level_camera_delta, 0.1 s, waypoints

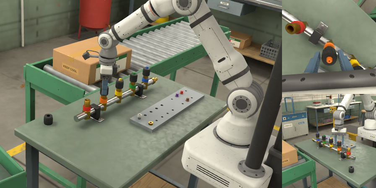R -65 747 1490, 0 100 0, -9 0 100, 43. Base. Camera 866, 6 45 89, 99 -12 0

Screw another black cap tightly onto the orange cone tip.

R501500501500425500500 B500500500
